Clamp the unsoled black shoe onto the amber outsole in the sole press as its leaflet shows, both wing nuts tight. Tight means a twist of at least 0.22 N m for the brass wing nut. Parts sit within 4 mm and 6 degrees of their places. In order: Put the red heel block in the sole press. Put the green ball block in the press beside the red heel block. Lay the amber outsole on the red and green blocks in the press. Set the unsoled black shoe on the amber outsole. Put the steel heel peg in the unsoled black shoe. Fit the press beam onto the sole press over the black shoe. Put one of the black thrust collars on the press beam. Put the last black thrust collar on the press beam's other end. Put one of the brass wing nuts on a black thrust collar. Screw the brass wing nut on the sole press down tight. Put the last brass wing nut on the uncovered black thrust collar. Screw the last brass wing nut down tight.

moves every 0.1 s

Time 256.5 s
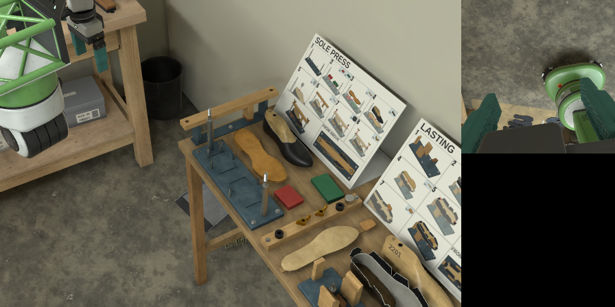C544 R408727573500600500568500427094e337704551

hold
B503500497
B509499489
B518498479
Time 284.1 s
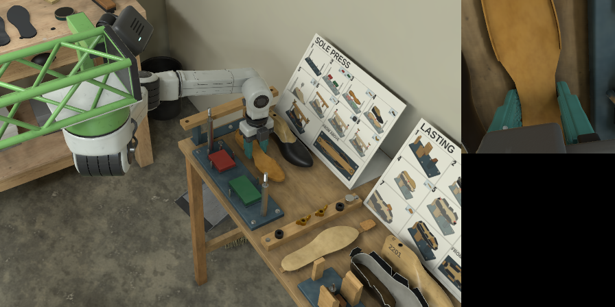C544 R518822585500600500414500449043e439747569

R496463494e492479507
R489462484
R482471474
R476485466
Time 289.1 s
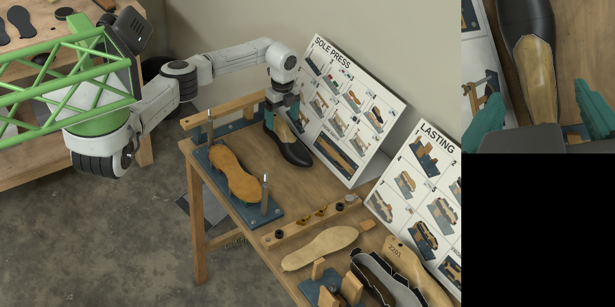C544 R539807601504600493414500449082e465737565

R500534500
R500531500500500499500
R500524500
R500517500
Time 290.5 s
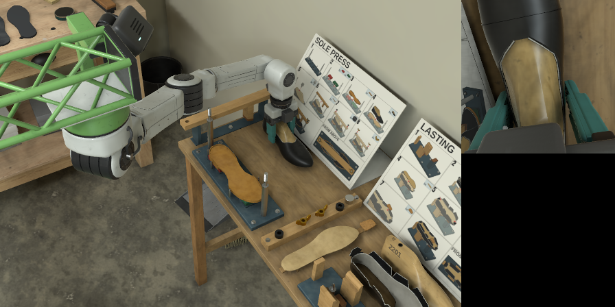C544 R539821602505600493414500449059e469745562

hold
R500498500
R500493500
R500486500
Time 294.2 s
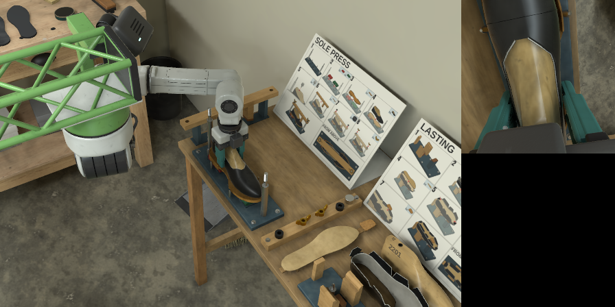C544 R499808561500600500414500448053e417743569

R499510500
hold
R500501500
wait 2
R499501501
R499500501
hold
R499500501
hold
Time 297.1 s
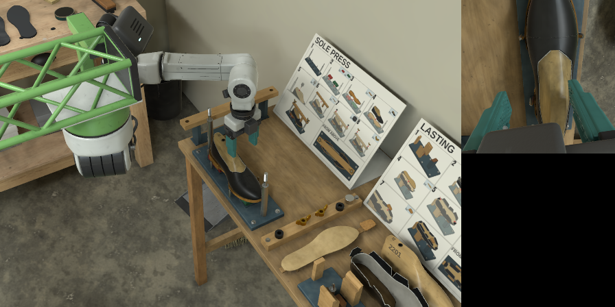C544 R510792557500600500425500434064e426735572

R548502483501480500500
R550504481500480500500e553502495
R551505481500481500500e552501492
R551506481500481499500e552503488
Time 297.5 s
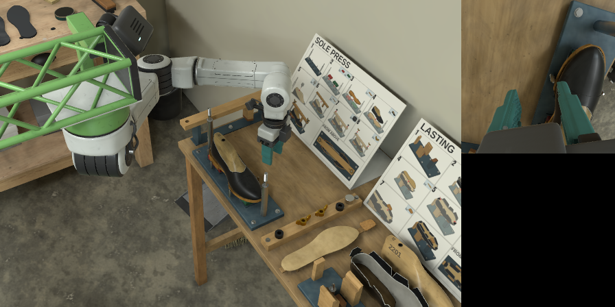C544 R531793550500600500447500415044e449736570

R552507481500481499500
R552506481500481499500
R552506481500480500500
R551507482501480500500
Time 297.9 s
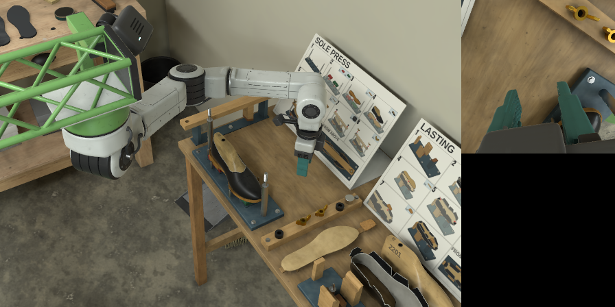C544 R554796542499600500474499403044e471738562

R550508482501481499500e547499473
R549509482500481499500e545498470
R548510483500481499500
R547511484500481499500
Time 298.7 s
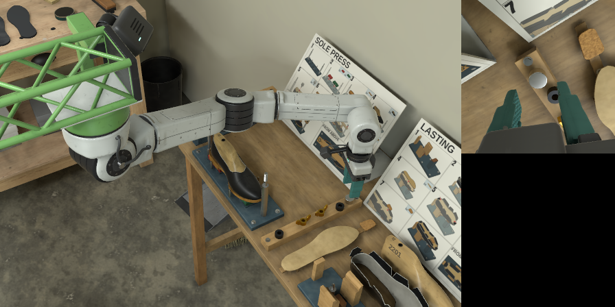C544 R584805531500600500519500402044e502739538

R502500501
hold
R500499500
R499502500
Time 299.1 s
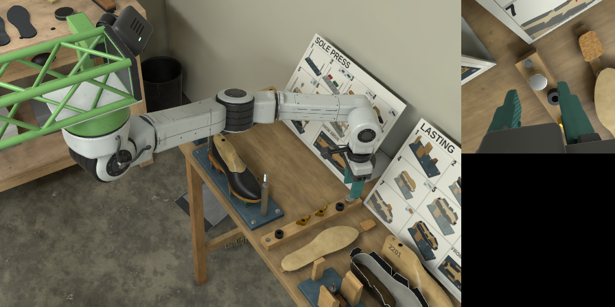C544 R584805531500600500519500402044e502739538

R500507500
R500515500
R500521499
R500523500
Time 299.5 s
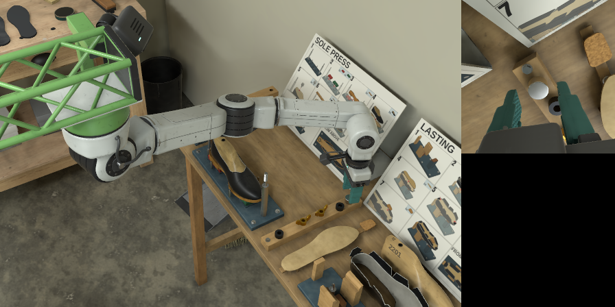C544 R584813531500600500519500402044e502742536

R500518500
R499510500
R500504500
hold
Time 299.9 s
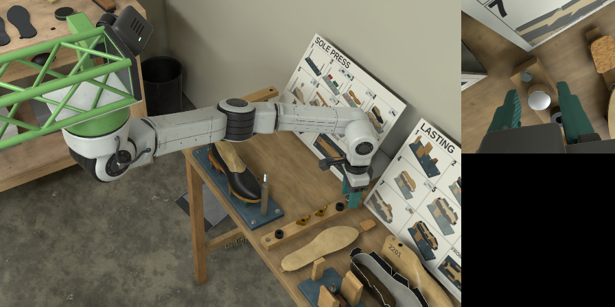C544 R584817532500600500519500402044e502745535

hold
R500499500500500500470
hold
hold
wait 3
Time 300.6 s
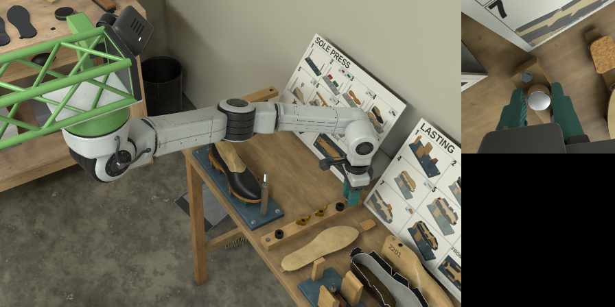C544 R584816532500600500519500402031e502744535

hold
hold
R500493500
R500481500
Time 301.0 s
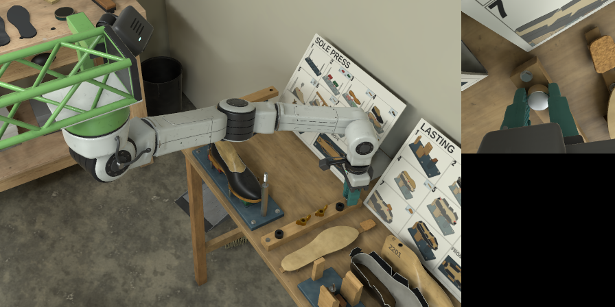C544 R584816532500600500519500402025e502744535

R490473504500501500500e490487518
R473473511500504500500e475489534
R458477518500507500500
R451480521500508501500
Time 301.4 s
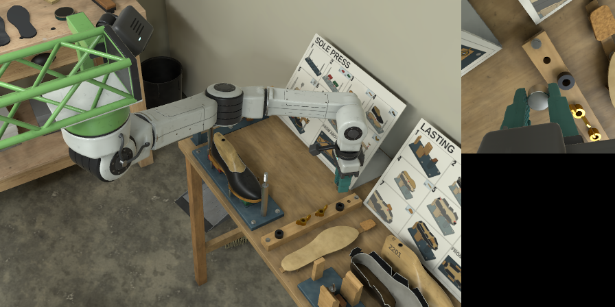C544 R577806535501600501515500401025e492740547

R448482522500508501500
R447484522499509501500e451497534
R446485522499509501500e449495531
R447485523500509501500e448494527
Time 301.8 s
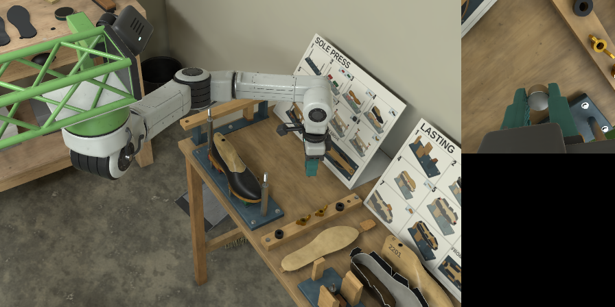C544 R553798544501600500501500400025e472739562

R447486523500509501500e447495523
R447485522500509501500
R447486522500509501500
R447486523500509501500
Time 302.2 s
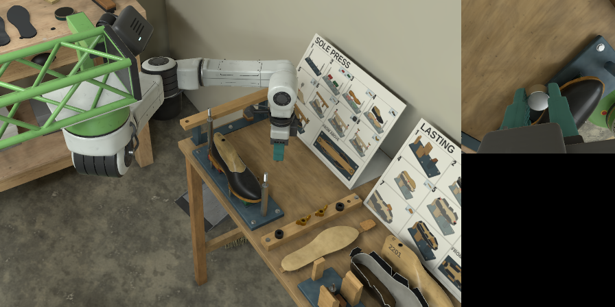C544 R530792554500600501488501401025e449737570

R447485523499509500500e445492509
R447485523499508500500e444490506
R447486522500508501500
R449487521500509501500
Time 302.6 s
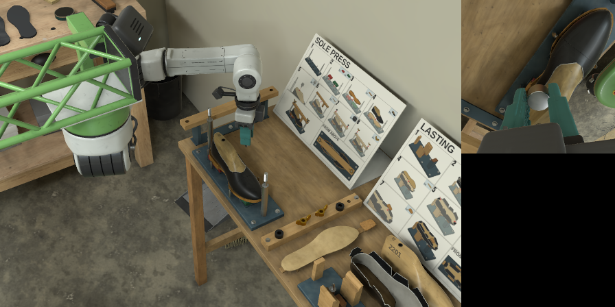C544 R511787562501600500477500403025e426734572

R457488519500508500500
R469491514500505500500
R482495507
R493498503500501501500
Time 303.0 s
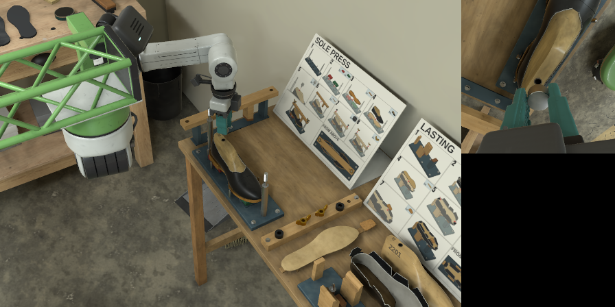C544 R494783569500600500468500405025e412732570

R498499501
hold
hold
R501507500
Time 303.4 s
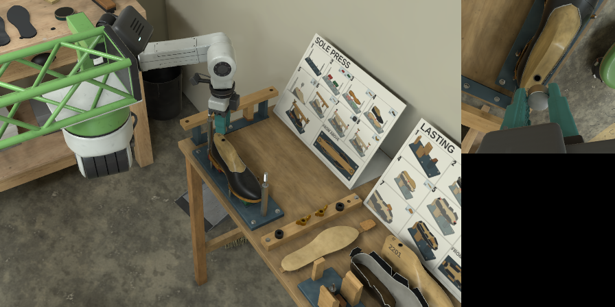C544 R493782569500600500467500405025e411732570

R502515500
R502518499e500508499
R501516500e499506499
R500514500e498505499
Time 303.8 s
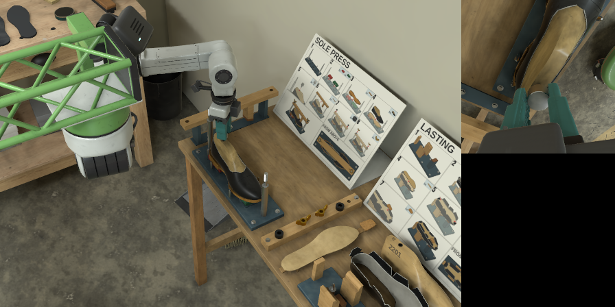C544 R494788569500600500467500405025e412735570

R499512500e498508498
R500507499e499505499
hold
R500500500
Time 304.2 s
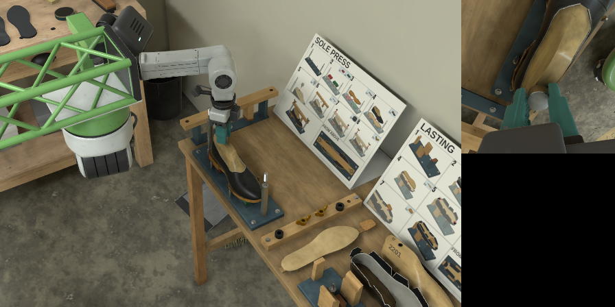C544 R494793569500600500467500405025e412737569

hold
R500501500500500500511
hold
hold
hold
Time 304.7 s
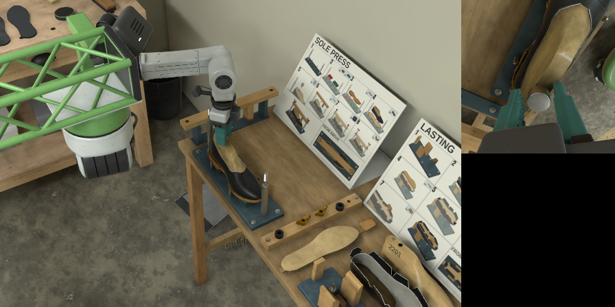C544 R494793569500600500467500405036e412737569

R500498500
R500493500
R500487501500499500524
R501481506500493500500
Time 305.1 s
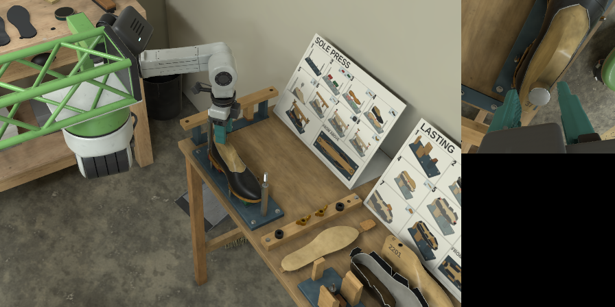C544 R494789569500600500469500405049e412736570

R502478512500486500500
R503481521500482500500
R504488528500481500500
R505494533500482500500e506493502
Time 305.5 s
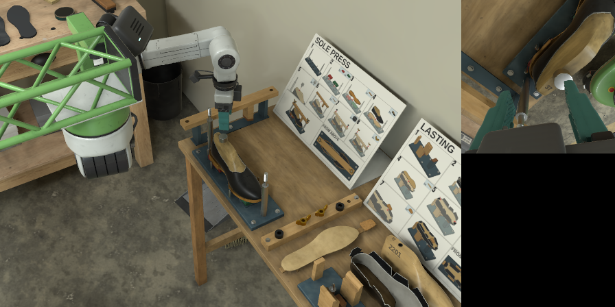C544 R495783579500600500494500400060e413732571

R506498536500482499500e508495502
R506501540500482500500e511497502
R506504542500481500500e513499502
R507505543501481500500e516499502
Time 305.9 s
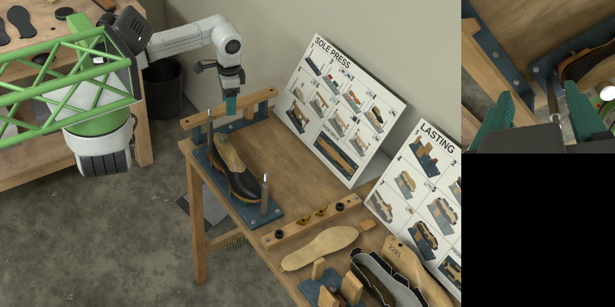C544 R497783594500600499518499402060e418731572

R507506543501482500500e519499502
R507506543501482500500e522498502
R506505541501482500500e524497502
R505504533501486500500
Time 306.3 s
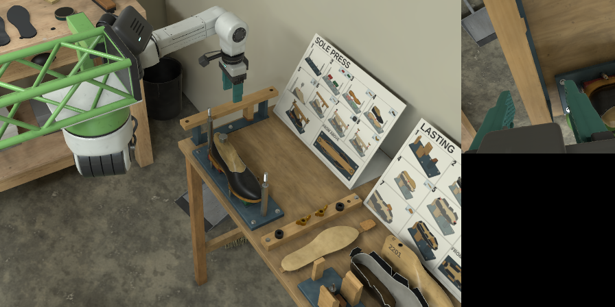C544 R500786612500600500544500410060e428730573

R503502522501491500500
R501501511501495499500
R501500504
R500500501500500500500
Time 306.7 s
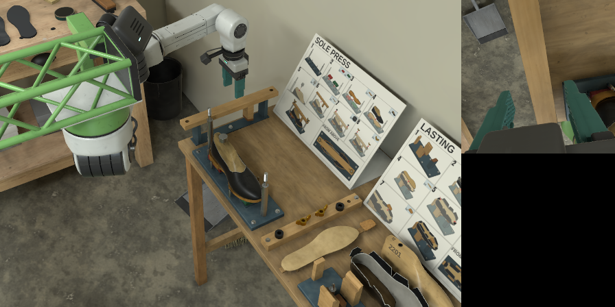C544 R501786618501600500552500414060e431730573

hold
hold
R500505499
R500512499
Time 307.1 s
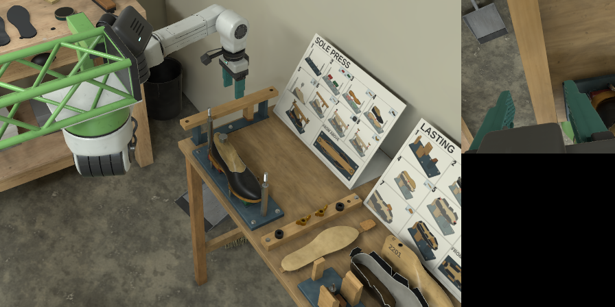C544 R501787618500600500551500414060e432730573

R500522500
R500529500
R500531499
R500527500
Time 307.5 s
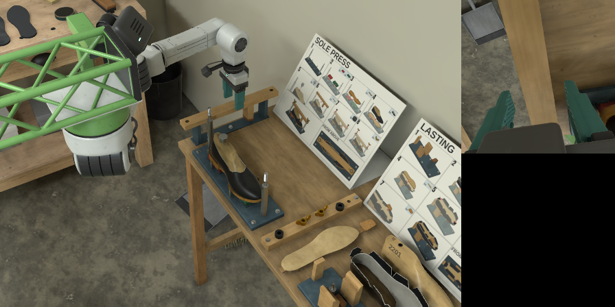C544 R501800618500600500551500414060e432737572

R500521500
R500515500e501504499
R500508500
hold
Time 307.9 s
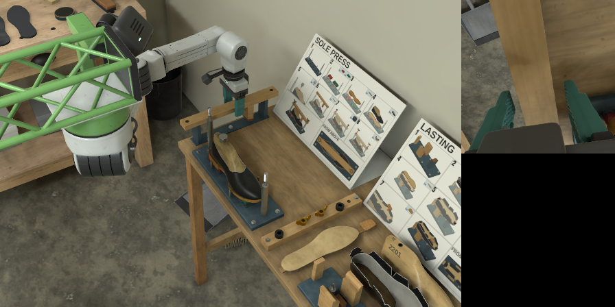C544 R501805618500600500551500414060e433739571

hold
R500499500500500500464
hold
hold
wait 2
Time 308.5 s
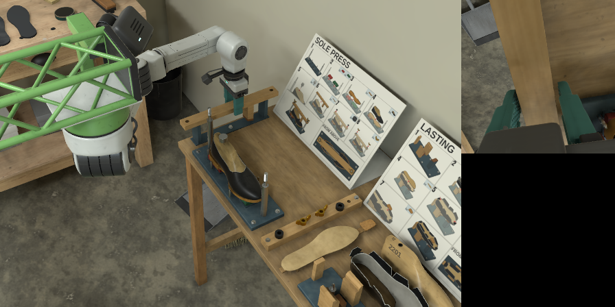C544 R501805618500600500551500414046e433739571

hold
hold
hold
R500499499
R500492499
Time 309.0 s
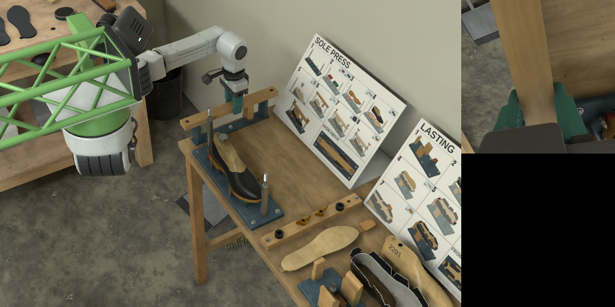C544 R501805618500600500551500414036e433739571

R500484499500501500500
R500472499500508500500
R500465496500516500500
R500462493500519500500
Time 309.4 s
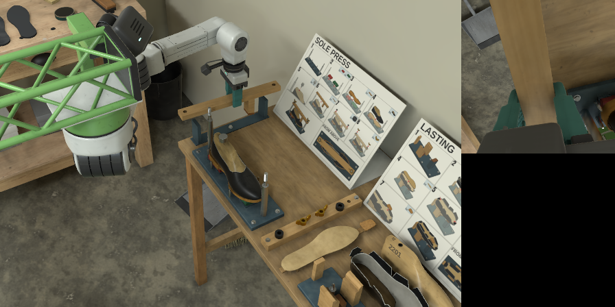C544 R501795617500600500541500409036e432734572

R500466488500520500500
R501470484500520500500
R501473481500520500500e493493501
R501477477500520500500e493500500
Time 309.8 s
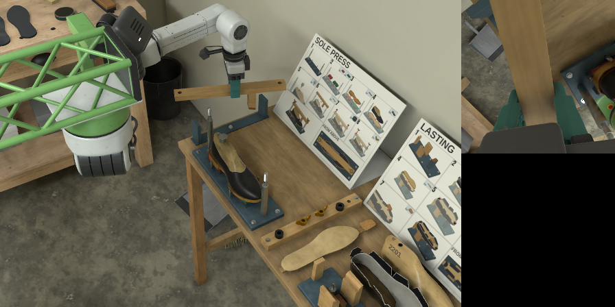C544 R501782611500600500513500401036e428729573

R501480474500520500500e494502500
R501484470500520500500
R500486468500519501500
R501489465500519500500
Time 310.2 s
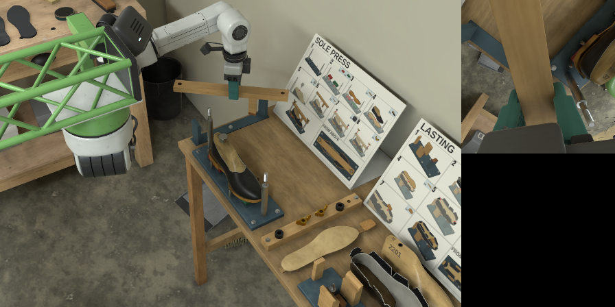C544 R502775599500600501483501401036e424730572

R502492462499520500500
R502495460499520500500
R502496458500520501500e498499500
R501498457500520500500e498498500
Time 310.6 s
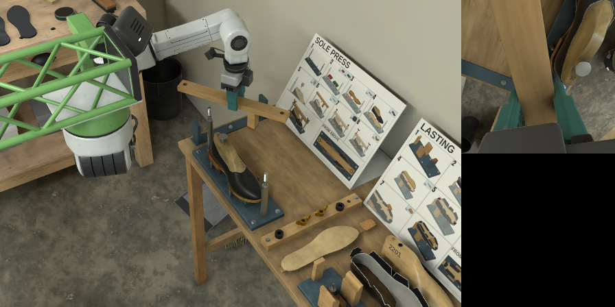C544 R503773582500600501455501411036e423731572

R501499457499520500500
R501500457499520500500
R502501458500520500500e506498500
R502502460500520500500e506495501
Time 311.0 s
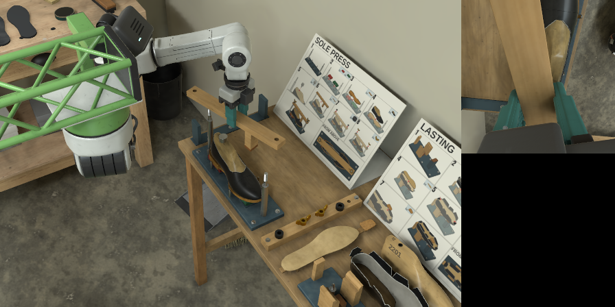C544 R503773566500600501433501425036e423731572

R502504464499519500500e507498501
R501508472499516500500e506504500
R501508481500513500500e506507499
R500506490500508500500e503505499
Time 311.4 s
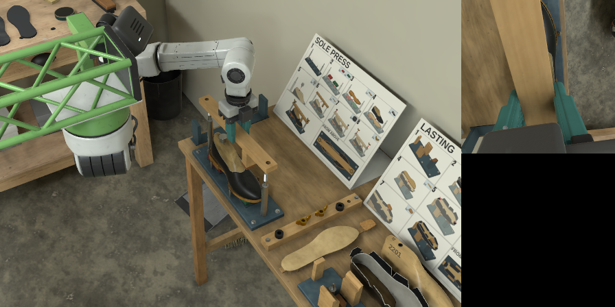C544 R504776552500600500415500447036e426732572

hold
hold
hold
R500501500e499495501
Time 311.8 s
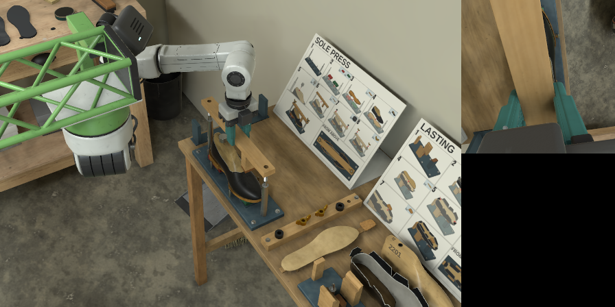C544 R504777551500600500414500449036e426732572

R500504501e498493501
R500507501
R500509501
R500513500e498500500
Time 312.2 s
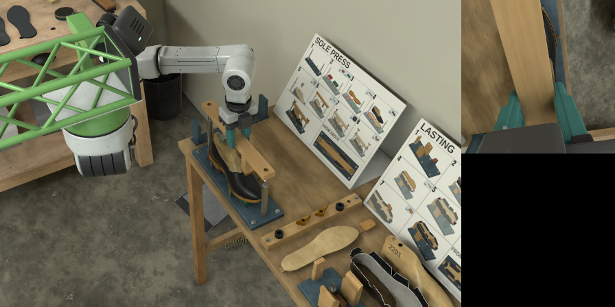C544 R505781551500600500414500449036e425732572

R500517500e498500500
R500519500
R500518500
R500514500
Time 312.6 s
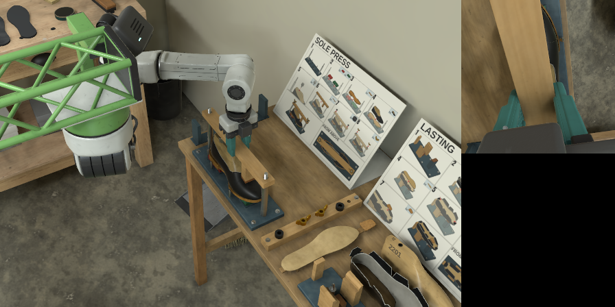C544 R505789551500600500414500449036e425734572

R499511499
hold
R500501500
hold
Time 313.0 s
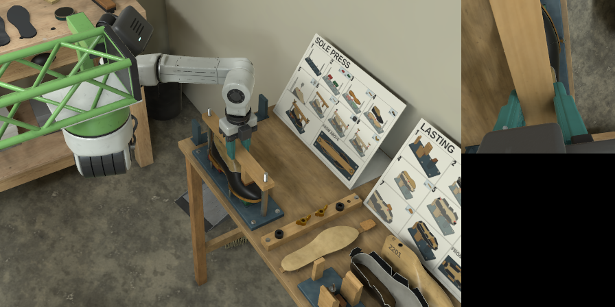C544 R504791551500600500414500449036e424735572

hold
R500501500500500500514
hold
hold
hold
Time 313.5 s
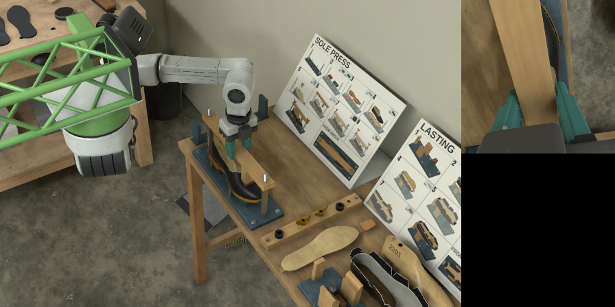C544 R504791552500600500414500449040e425735572

hold
hold
R500497499
R500486499
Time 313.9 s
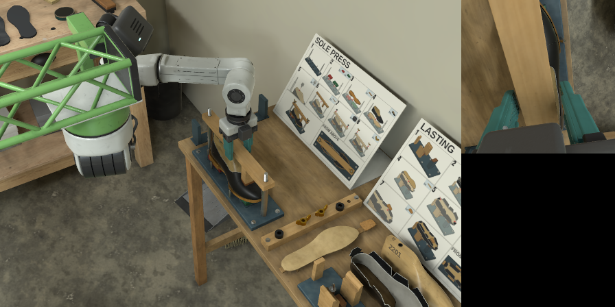C544 R504790551500600500414500449050e424735572

R500473499500499500490
R501463498500493500500
R502460496500486500500e509493501
R504462493500482500500e514500500
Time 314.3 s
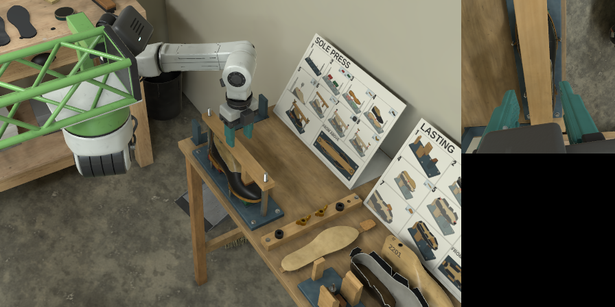C544 R505775550500600500422500438044e426730572

R506467489500481501500e517498501
R508473483500481501500e523499500
R511478479500481500500e526499499
R513485475500481500500e526497499
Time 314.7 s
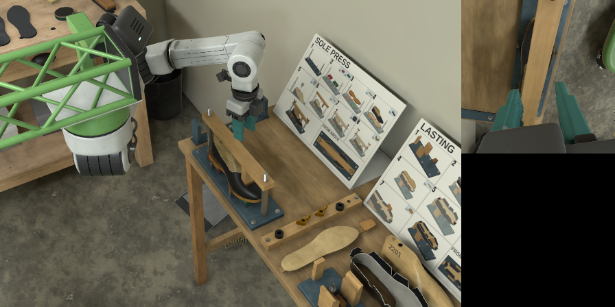C544 R509765544500600500439500421040e435730573

R515491471500481500500e529495498
R517497467500482500500e533498496
R519502464500482500500e534500495
R521507461499481500500e537496492
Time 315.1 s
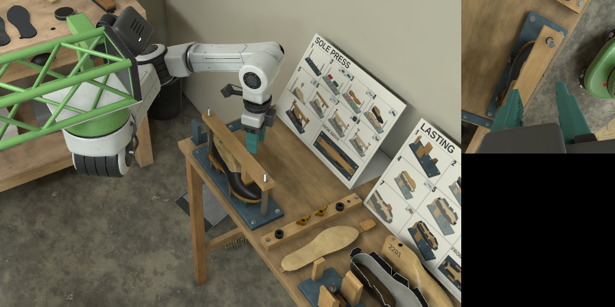C544 R517763529500600500466500406040e449729571

R521511459499481500500e535491492
R520516461500481500500e534485491
R518520464500481500500e530487491
R516524469500481499500e528498489
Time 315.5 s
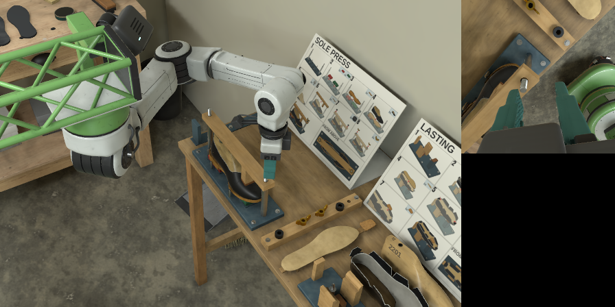C544 R526771513499600500493500400040e463724568

R514527473500481499500e524511489
R512531477499481500500e520520489
R511533480499481500500e517521489
R508538484500481500500e512522491
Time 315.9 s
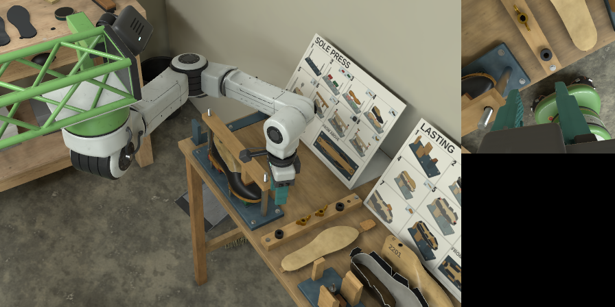C544 R531785504499600500522500402040e473730563

R506540487500481499500
R504542491500482499500
R503542494500483500500
R502533497500486500500
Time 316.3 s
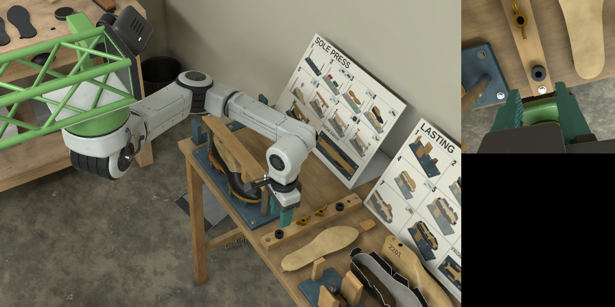C544 R532802500499600500546500411040e475742559

R501523499500491500500
R500511500500495500500
hold
hold
hold
